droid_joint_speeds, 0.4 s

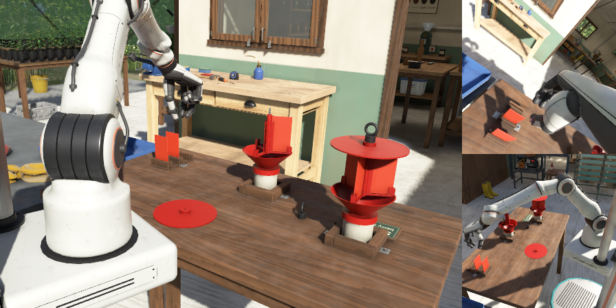R joints -50 38 74 -46 43 43, 609 562 1048, 6 1 -100, 95 31 6, 26, tips 21 43 177, 34 90 178, 9 90 178, -14 57 94, -30 55 84. Torso joints 577. Base. Camera -193 -709 1392, 60 74 -31, 78 -62 4

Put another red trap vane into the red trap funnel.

[-0.11, 0.10, -0.03, -0.18, 0.05, 0.28, 0.81, 0.000, 0.000, 0.000, 0.000, 0.000, 0.000, 0.000, 0.000, 0.000, 0.000, 0.000, 0.000, 0.000, 0.000, 0.000, 0.000, 0.000, 0.000, 0.000]
